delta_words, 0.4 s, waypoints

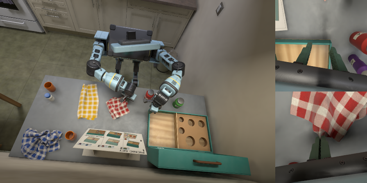R 62 1060 426, 0 100 0, -88 0 48, 2. L 226 950 312, -13 99 -3, 30 7 95, 46. Base. Camera 1111, 12 90 43, 99 -13 0

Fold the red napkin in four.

R right 1 up 3 away 1 tipaway 0 close 1 L right 0 B500499500
